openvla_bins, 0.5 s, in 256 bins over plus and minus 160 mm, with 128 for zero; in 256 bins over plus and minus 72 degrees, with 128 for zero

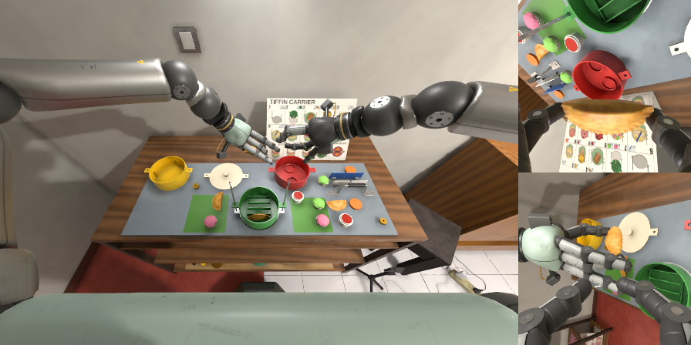R 78 -87 508, -73 11 67, 67 30 68, 24, tips 0 -22 145, 23 102 129, 0 20 147, -23 101 131. L -18 -75 613, 50 42 76, -74 -25 62, 79, tips 0 50 145, 23 -91 139, 0 -46 146, -23 -89 140. Base. Head 0 52. Camera 700, 0 -61 -79

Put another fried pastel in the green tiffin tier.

101 126 140 138 124 124 50 128 128 128 128 128 128 128 128 128 128 127 128 129 130 114 172 164 163 129 128 128 128 128 128 128 128 128 128 128 128 128 128 128 128 128 128
